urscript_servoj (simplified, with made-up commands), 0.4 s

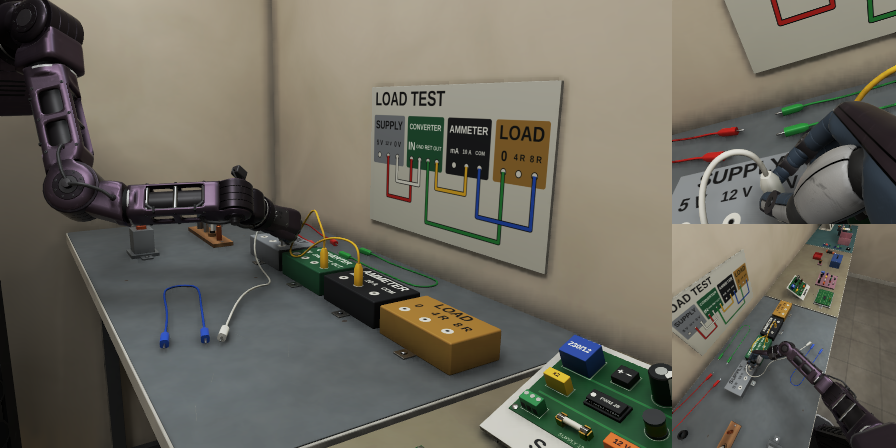R joints -20 18 66 84 80 -59 2, 265 -530 79, 71 44 -55, 50 -87 -5, 2, tips 12 30 104, 13 49 106, 5 38 52, -8 36 47, -18 35 43. Torso joints 791. Base. Camera -749 -1009 337, 92 33 -21, 34 -94 0
servoj([-0.3466, 0.3154, 1.1594, 1.4669, 1.4040, -1.0275, 0.0391])
rq_move(250)
set_thumb([0.012, 0.030, 0.104])
set_index([0.013, 0.049, 0.106])
set_middle([0.005, 0.038, 0.052])
set_ring([-0.008, 0.036, 0.047])
set_little([-0.018, 0.035, 0.043])
set_torso([0.791])
set_base([0.000, 0.000, 0.0000])

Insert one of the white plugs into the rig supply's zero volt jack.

servoj([-0.3386, 0.3163, 1.1573, 1.4405, 1.4098, -1.0242, 0.0144])
rq_move(255)
set_thumb([0.015, 0.053, 0.094])
set_index([0.018, 0.026, 0.095])
set_ring([-0.008, 0.035, 0.047])
